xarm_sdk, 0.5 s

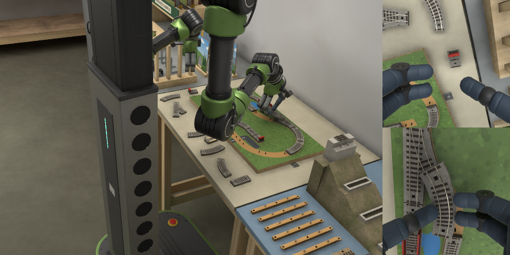R 457 -75 901, 2 -1 -100, -99 -12 -2, 16, tips 0 -17 129, 12 16 131, -12 16 131. L 300 271 974, 0 0 -100, 50 87 0, 28, tips 0 23 130, 12 -22 131, -12 -22 131. Base. Camera -514 -960 1663, 47 69 -55, 84 -54 4
right.set_servo_cartesian([456.7, -74.8, 901.3, -178.8, -0.7, -83.4])
right.set_gripper_position(106)
right.move_thumb(0.0, -17.1, 129.0)
right.move_index(11.5, 15.6, 130.9)
right.move_middle(-11.5, 15.7, 130.7)
left.set_servo_cartesian([299.6, 270.6, 974.4, 180.0, 0.0, 150.0])
left.set_gripper_position(189)
left.move_thumb(0.0, 23.3, 129.8)
left.move_index(11.5, -21.8, 130.9)
left.move_middle(-11.5, -21.8, 131.1)
base.move(0.0, 0.0, 0.0)

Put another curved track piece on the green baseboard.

right.set_servo_cartesian([444.8, -46.1, 889.1, -178.7, -0.2, -74.5])
right.set_gripper_position(4)
right.move_thumb(0.0, -10.5, 125.2)
right.move_index(11.5, 9.7, 128.4)
right.move_middle(-11.5, 9.8, 128.1)
left.set_servo_cartesian([299.8, 270.5, 974.3, 179.9, 0.1, 150.0])
left.set_gripper_position(190)
left.move_thumb(0.0, 23.4, 129.7)
left.move_index(11.5, -21.9, 130.9)
left.move_middle(-11.5, -21.9, 131.0)
base.move(0.0, 0.1, 0.0)
